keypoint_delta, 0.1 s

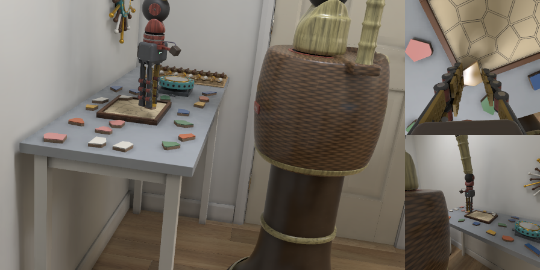R -127 386 1522, 0 100 0, 46 0 89, 33. Base. Camera 457, 3 30 95, 99 -10 0

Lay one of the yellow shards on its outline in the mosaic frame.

R498500523515499501482499502 B500500500
